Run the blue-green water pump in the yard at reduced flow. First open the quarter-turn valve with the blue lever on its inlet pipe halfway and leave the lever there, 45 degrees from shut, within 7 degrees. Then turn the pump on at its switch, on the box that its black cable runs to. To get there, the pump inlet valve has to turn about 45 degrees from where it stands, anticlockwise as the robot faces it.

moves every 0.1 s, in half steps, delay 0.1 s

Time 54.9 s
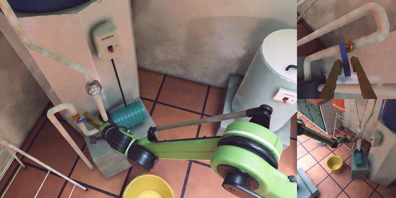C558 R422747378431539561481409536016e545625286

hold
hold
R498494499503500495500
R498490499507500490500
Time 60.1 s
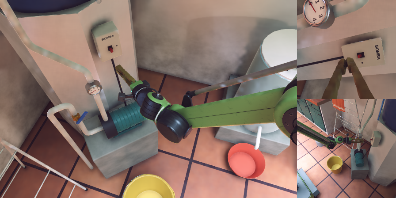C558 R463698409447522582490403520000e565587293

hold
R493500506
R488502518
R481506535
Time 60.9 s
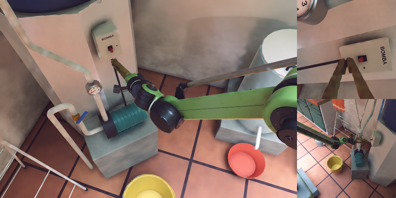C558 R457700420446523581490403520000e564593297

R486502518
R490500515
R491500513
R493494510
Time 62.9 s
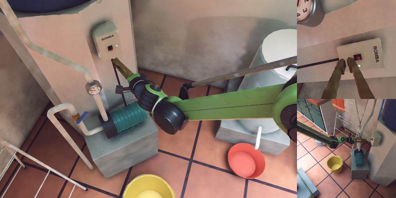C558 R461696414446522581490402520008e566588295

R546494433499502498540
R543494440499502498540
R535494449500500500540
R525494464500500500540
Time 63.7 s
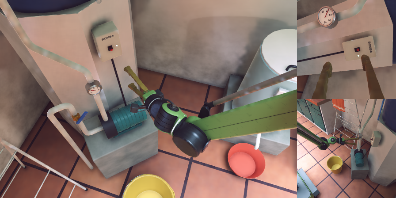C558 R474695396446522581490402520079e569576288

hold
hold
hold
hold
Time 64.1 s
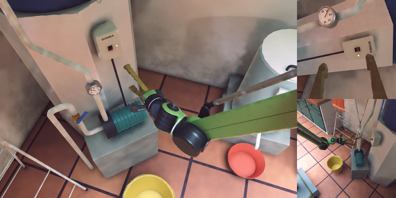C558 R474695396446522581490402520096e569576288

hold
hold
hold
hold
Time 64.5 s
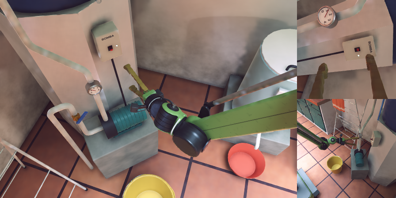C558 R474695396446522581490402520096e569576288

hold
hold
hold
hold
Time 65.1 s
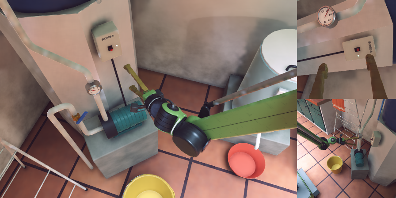C558 R474695396446522581490402520096e569576288

done
